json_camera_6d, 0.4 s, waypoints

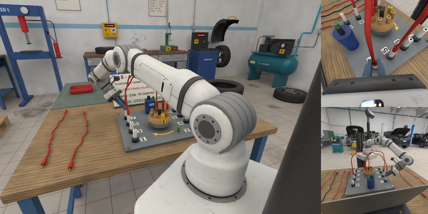R -200 -2 943, 65 73 20, -16 40 -90, 13. Base. Camera 475, 0 -91 -40
{"arm": {"position": [-0.200, -0.002, 0.943], "rotation": [0.741, -0.554, -0.380, -0.164, 0.399, -0.902], "gripper": 0.013}, "base": [0.000, 0.000, 0.000]}

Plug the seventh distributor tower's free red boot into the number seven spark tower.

{"arm": {"position": [-0.201, -0.004, 0.943], "rotation": [0.741, -0.553, -0.380, -0.164, 0.400, -0.902], "gripper": 0.028}, "base": [0.000, 0.000, -0.001]}
